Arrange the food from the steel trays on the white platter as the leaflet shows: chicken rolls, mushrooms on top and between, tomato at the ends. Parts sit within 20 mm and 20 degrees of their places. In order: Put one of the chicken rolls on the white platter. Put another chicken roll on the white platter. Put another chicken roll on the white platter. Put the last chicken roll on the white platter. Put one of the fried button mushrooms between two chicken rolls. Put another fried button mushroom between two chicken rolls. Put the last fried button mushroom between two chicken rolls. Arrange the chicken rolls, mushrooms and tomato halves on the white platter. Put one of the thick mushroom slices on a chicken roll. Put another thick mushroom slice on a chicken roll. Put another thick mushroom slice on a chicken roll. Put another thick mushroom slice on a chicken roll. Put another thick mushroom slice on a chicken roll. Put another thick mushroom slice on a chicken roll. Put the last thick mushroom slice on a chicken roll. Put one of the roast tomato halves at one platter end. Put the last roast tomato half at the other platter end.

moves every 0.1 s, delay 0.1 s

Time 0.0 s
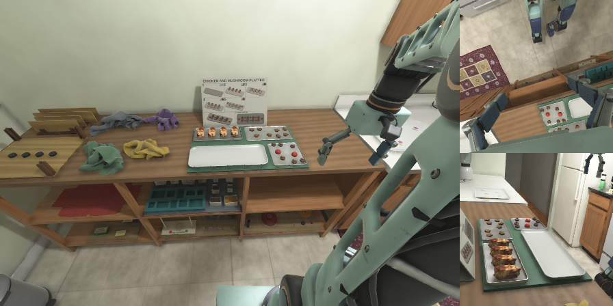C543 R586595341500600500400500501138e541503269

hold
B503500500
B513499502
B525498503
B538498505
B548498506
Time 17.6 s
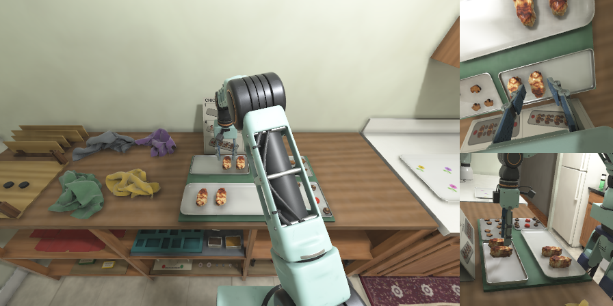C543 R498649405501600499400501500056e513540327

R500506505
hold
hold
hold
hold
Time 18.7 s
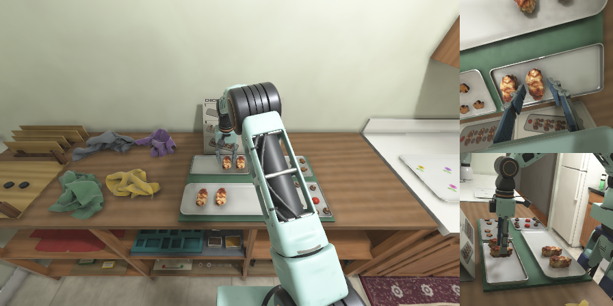C543 R498658407500600500400500497056e513546331

R500504500
hold
hold
R500500500500500500482
hold
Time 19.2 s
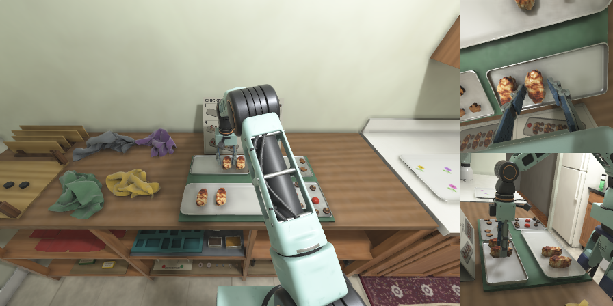C543 R498660408500600500400500497056e513547332

hold
hold
hold
hold
hold
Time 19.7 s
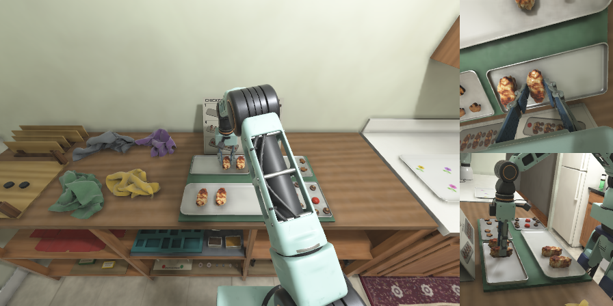C543 R498660408500600500400500497039e513547332

hold
R500483500
R501467497
R506463480
R512473460
R516484447500501499500
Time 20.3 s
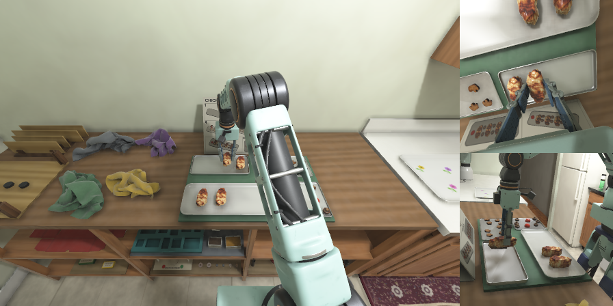C543 R500648402500600500400500497039e514539327

R518493441
R519499438499501500500
R519501439499501500500
R518508442
R515515449498501500500
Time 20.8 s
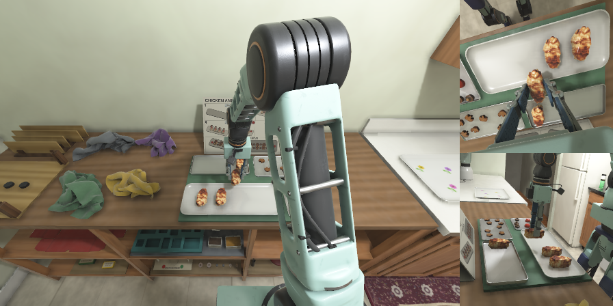C543 R510646370500600501400500499039e520518307

R510520467
R504519485
R501512496
hold
hold
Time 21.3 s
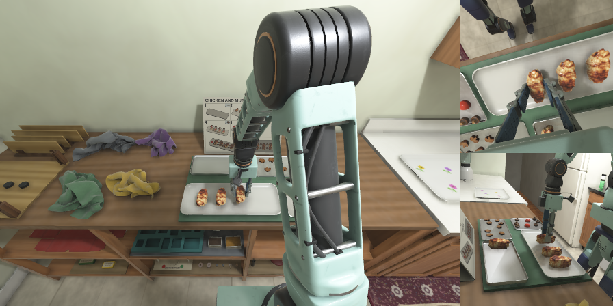C543 R513655357500600500400500500039e522516303

R500499500
R500501500
R500507500
R500512500
R500512500
R500509500
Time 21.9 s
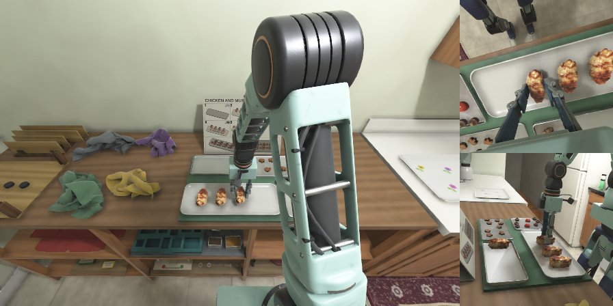C543 R513657358500600500400500500039e521517305

R500505500
R500503500501500500514
hold
hold
hold
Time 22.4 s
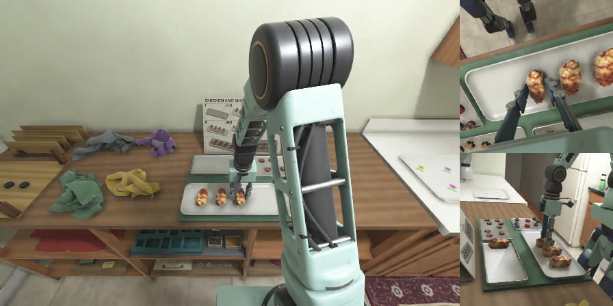C543 R513660358500600500400500500047e521518307

hold
hold
R500489500
R500477502500501500503
R501471513
R501472527
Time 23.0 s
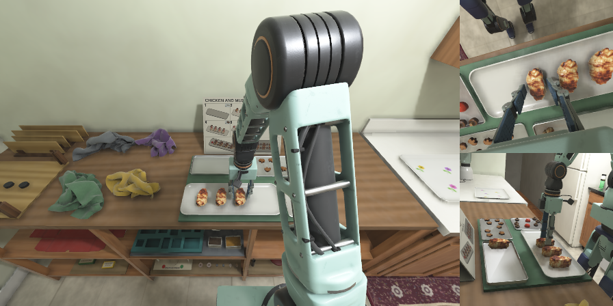C543 R513655358500600500400500500055e521516304

R501481543499501500500
R502491554
R502498561500501500500
R502501561500502500500
R502502559501502500500
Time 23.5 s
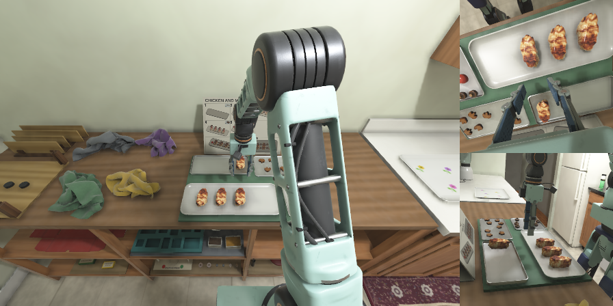C543 R514646382500600499400500502056e522523313

R502504557
R502508543
R501511528
R500509513
R500506505
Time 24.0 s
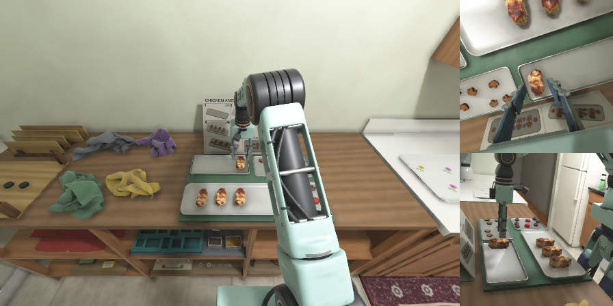C543 R515650407500600499400500504056e521540329

hold
hold
hold
hold
hold
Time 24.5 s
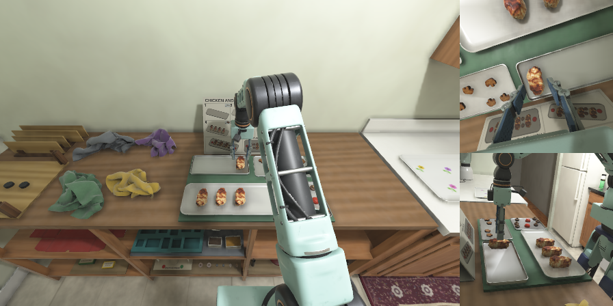C543 R515651408500600500400500504056e522541330

R499511499
R499521499
R500522499
R500514499500501500500
R500508499
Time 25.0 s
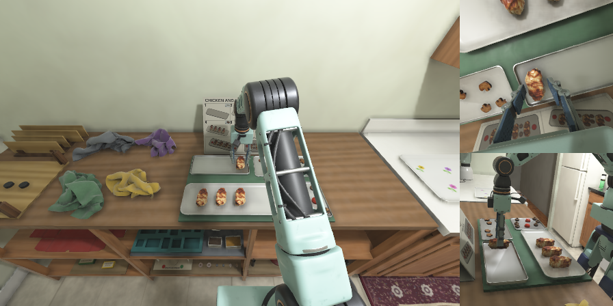C543 R515658408500600500400500504056e521544332

R500504500
hold
R500501500
R500500500500500500482
hold
hold
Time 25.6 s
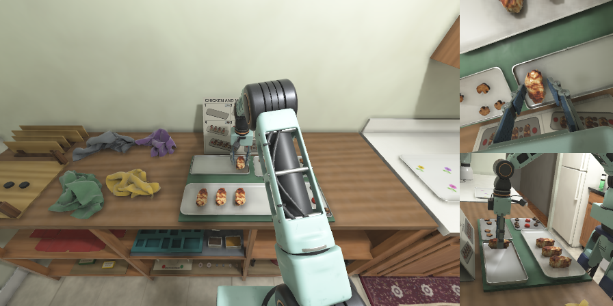C543 R515660408500600500400500504056e521545332

hold
hold
hold
hold
hold
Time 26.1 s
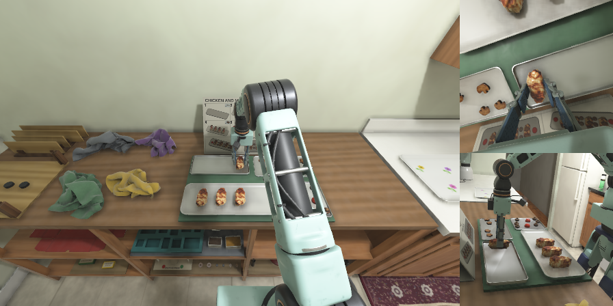C543 R515660408500600500400500504039e521545332

R500493500
R501485498
R505479486500499500500
R511478470
R517484454500499500500e504462469
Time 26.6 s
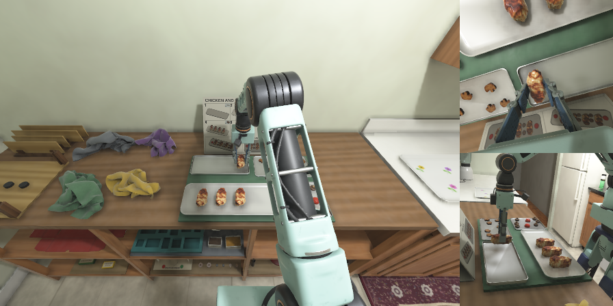C543 R517654403500600500400500504039e522540329

R521492444
R521498439499498500500
R522499439
R521501441499499499500
R520504445499499499500
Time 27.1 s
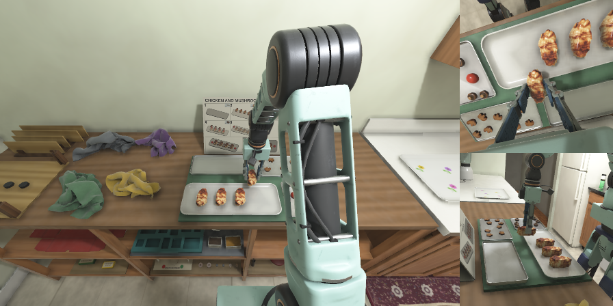C543 R528651373500600501400500501039e526521311

R515508460
R509510477
R503507491
hold
hold
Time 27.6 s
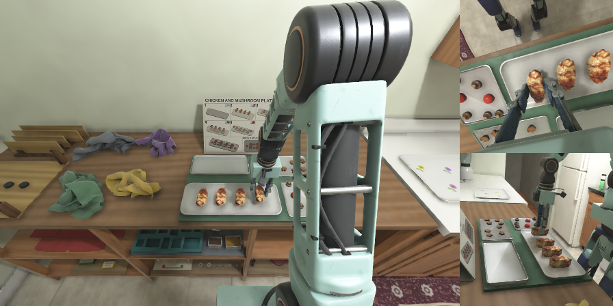C543 R533654358500600500400500500039e530515303

hold
R500507500
R500513500
R500513500
R500509500
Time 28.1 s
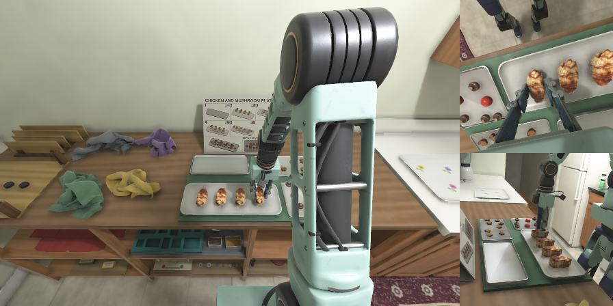C543 R533657358500600500400500500039e529516306

R500505499
R500502500500500500514
hold
hold
hold
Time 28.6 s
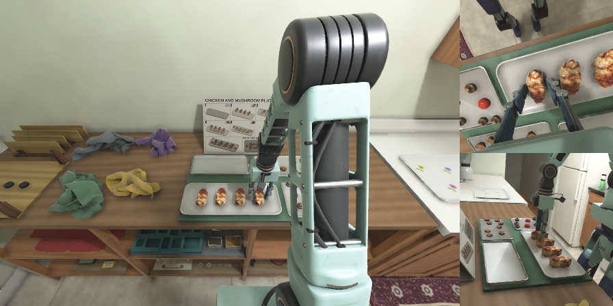C543 R533660358500600500400500500053e529518307

hold
hold
R501489500
R503478499500500500483
R516473496500502500500
R533474493500504500500
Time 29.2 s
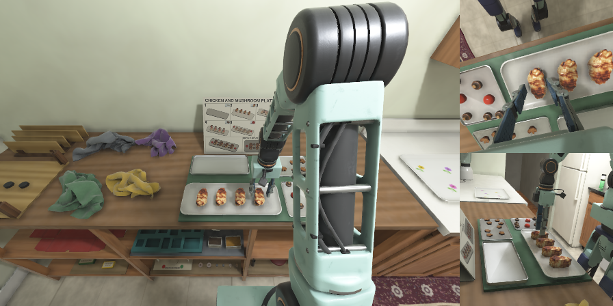C543 R534655357500600500400500500052e530515304

R550483490500506501500
R561493487500508500500
R565501487499508500500
R561506488499508500500
R546513491500505499500
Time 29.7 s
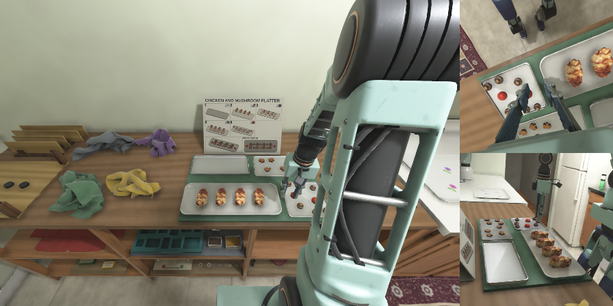C543 R564648351499600500401499514036e540512297

R528518494500503499500
R513515497
R504508499
hold
R499501500
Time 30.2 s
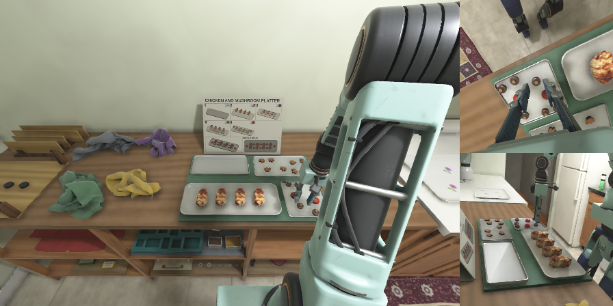C543 R575654349500600500402500518036e547515302

hold
hold
R499509499
R499518499
R499518499
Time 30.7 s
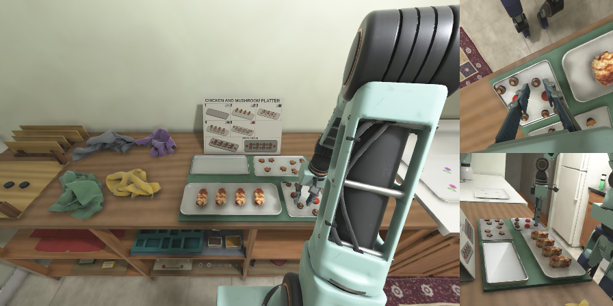C543 R574657349500600500402500518036e548516304

R499512499
R500507500
R500504500
hold
R500501500
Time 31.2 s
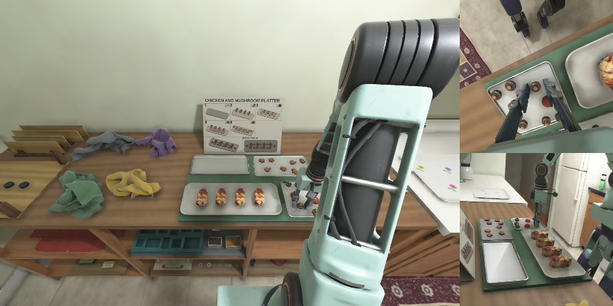C543 R574662348500600500402500518036e549519308

R500500500500500500487
hold
hold
hold
hold
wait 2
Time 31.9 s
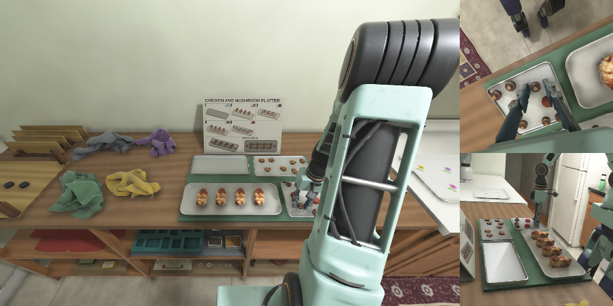C543 R574662348500600500402500518032e549519308

hold
hold
hold
R500489500
R498478500500501500500
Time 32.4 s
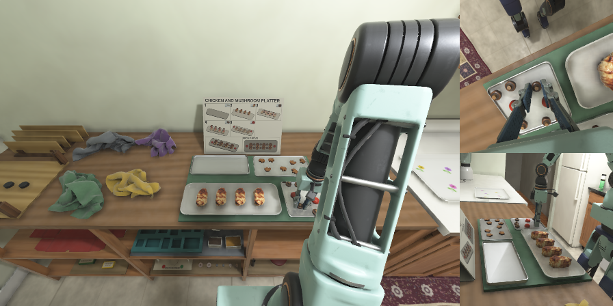C543 R574662348500600499402500518024e549519308

R486471502500505500500
R472472505500511500500
R455480508500518500500
R443490509500524500500
R437497509499529500500
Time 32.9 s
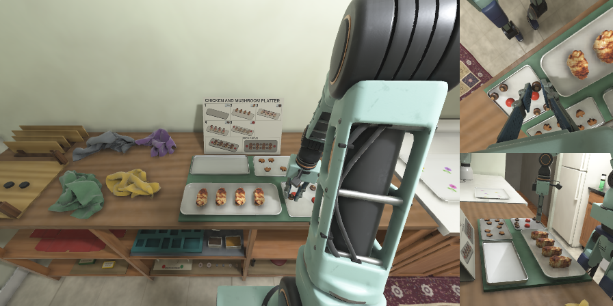C543 R559649351500600500407500538024e540512299

R437500510500531500500
R437501511500533501500
R438500510500533501500
R438500510500533501500
R437500510500533501500
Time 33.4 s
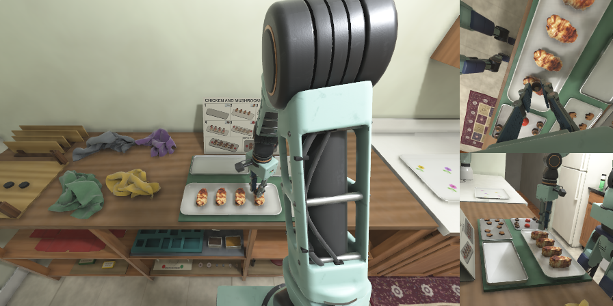C543 R525649356501600500444501583024e522513298

R437500510500532501500
R439501510500529500500
R441502509501525500500e463514499
R445505508501520501500e466515499
R460508506501511501500
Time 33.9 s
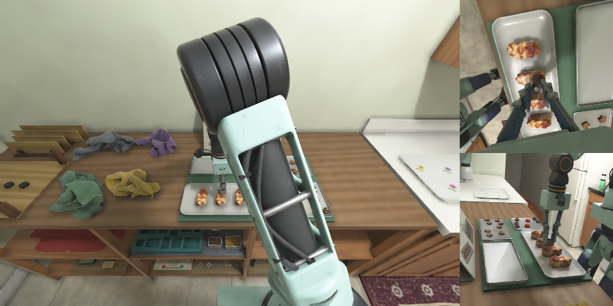C543 R492649362501600500494500600024e503519298

R477510504
R490507502
R497502501500500501500
hold
hold
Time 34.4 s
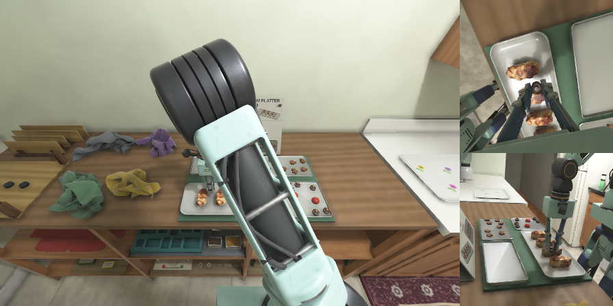C543 R483653363500600500500500600024e495524299

R501508500
R500516500
R500519500
R500517500
R500512500
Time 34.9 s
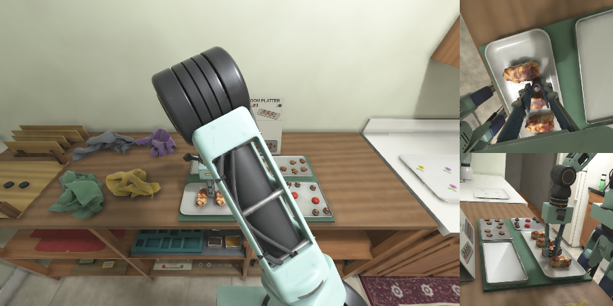C543 R483659363500600500500500600024e494526302

R500508500
R500504500
R500502500500500500507
hold
hold
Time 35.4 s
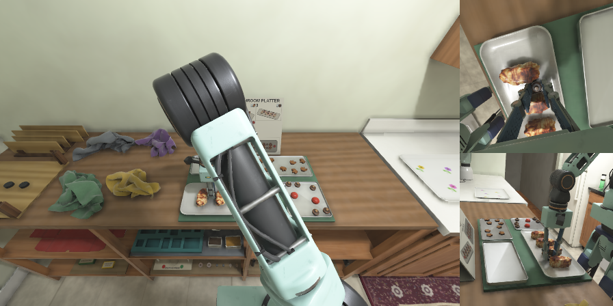C543 R483662363500600500500500600030e493528304

hold
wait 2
R500485500
R503470501500500500505
R518463502
R536467505
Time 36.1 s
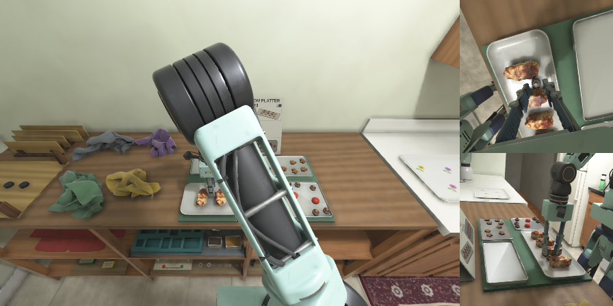C543 R484654364500600500500500600036e495525301

R553479509
R562492510
R566499510
R567500510
R567500510
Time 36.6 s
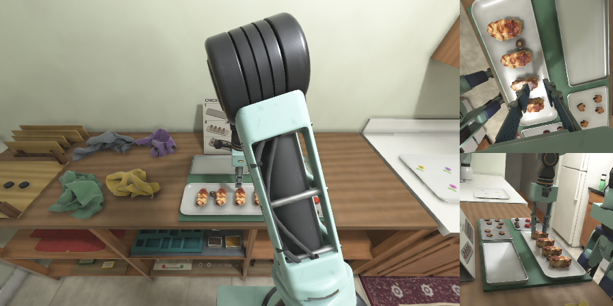C543 R511646368500600500500500600036e509518301

R567500510
R566500511
R567501511
R567504510
R563508509
